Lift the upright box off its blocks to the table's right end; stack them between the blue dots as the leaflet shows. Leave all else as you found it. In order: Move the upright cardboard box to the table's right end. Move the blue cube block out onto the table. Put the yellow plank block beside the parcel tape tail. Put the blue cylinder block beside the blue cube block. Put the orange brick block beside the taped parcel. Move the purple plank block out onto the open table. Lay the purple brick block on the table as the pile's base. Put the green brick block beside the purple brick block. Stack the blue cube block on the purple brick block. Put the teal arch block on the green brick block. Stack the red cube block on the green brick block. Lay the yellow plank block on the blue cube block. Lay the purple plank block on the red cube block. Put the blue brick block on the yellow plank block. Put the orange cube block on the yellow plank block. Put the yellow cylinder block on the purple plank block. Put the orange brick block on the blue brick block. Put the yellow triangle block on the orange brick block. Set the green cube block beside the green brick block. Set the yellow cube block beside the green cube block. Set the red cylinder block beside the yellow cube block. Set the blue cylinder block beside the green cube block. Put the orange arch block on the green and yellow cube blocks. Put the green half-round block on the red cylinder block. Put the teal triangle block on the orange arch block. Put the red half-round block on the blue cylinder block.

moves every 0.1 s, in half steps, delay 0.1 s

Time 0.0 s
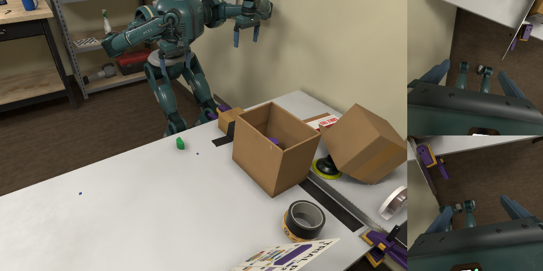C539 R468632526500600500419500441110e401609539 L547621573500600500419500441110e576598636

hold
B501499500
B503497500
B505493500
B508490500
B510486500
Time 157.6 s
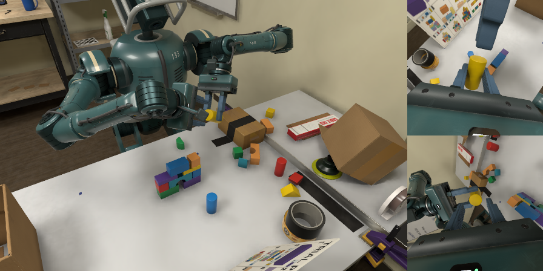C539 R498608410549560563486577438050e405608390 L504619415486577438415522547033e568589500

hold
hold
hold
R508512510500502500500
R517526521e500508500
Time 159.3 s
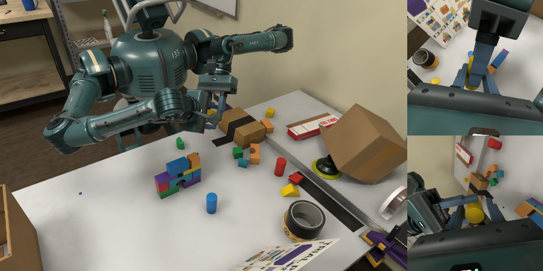C539 R506619420551560562485577438050e408612390 L504619415486577438415522547032e568588500

R500500500500500500460
R500500500500500500460
R498500499500500500464
L500498500
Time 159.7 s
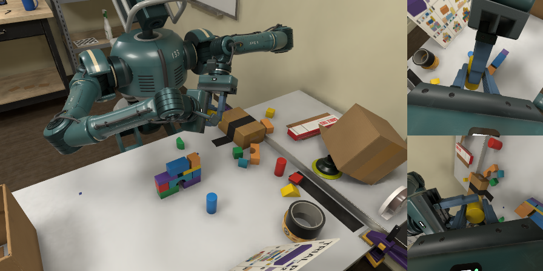C539 R506619420551560562485577438033e408612390 L504619415486577438415522547032e568588500

hold
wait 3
L502500501500500500514
L502500501500500500512
R500500500
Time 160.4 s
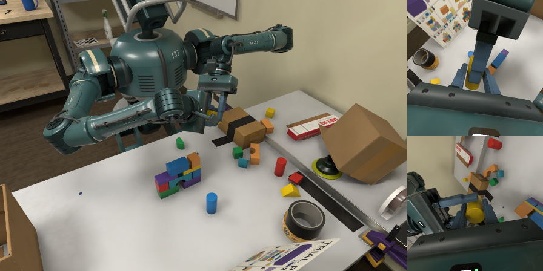C539 R506619420551560562485577438033e408612390 L504619415486577438415523547040e568588500

hold
L502490508
L504472522
L516458540503496502500
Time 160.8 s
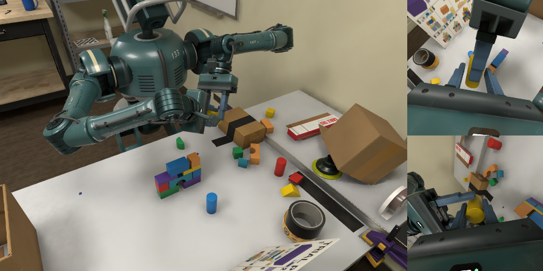C539 R506619420551560562485577438033e408612390 L505617417486577438415522547044e568588501

L532456556510488507500
L554476559520478514500
L575508554533464523500
R492506497494494501500 L587534546541456528500
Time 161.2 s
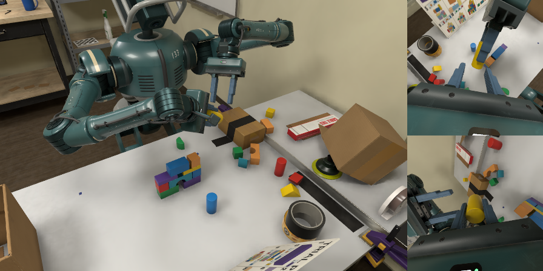C539 R506619420551560562485577438033e408612390 L513611427487582444409512539045e570587509

R477514491484482501500 L591544544544452528500e513522545
R457524485472468502500 L590542545544454528500e510522541
R440534478462456503500 L589538547543452530500e508520537
R429540473453448504500 L586538545541454528500
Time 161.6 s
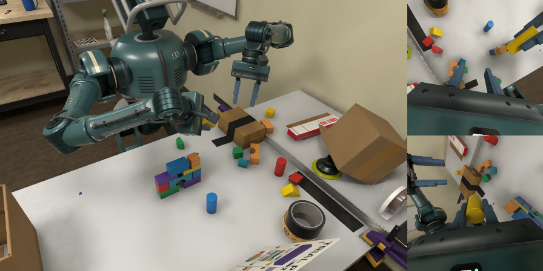C539 R500622418540569560495567426033e408612390 L532619437484593467401485506045e573591519

R424546469451444505500 L582538542541456526500
R425544468449442506500e478478500 L570532536536462522500
R426544466449442506500 L552522526526472515500
R425542465448442505500 L532514517516484509500
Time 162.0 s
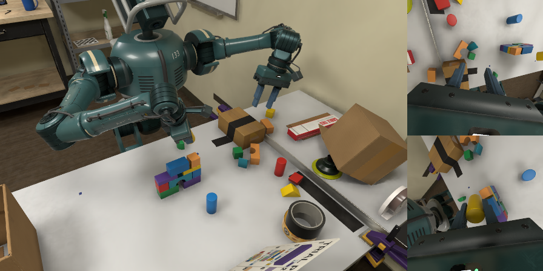C539 R483633410514591540532534412033e403607390 L549627446473595487410470468045e575596525

R427542464451444505500
R430546464452446506500 L502502501502498501500
R436554466455448505500
R451560473464460502500
